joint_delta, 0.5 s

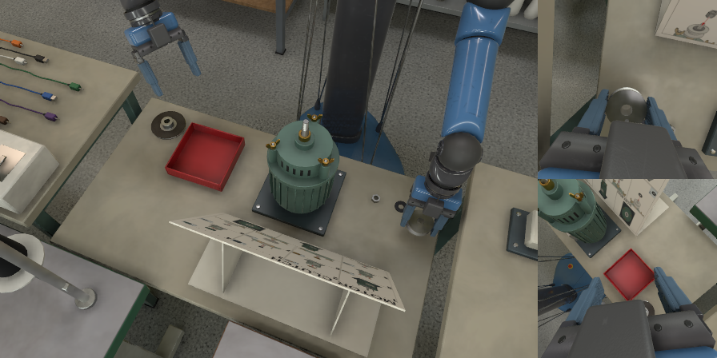R joints 45 -1 111 32 -109 -83, 394 -372 303, 33 38 -87, 75 -66 0, 80. L joints -2 9 57 3 -52 -10, 507 194 58, 26 -4 -97, -18 -98 0, 57. Torso joints 844. Base. Camera 938 -45 914, -49 -13 -86, -20 98 -3

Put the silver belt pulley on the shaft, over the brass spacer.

L499433811495257512490 B500500500
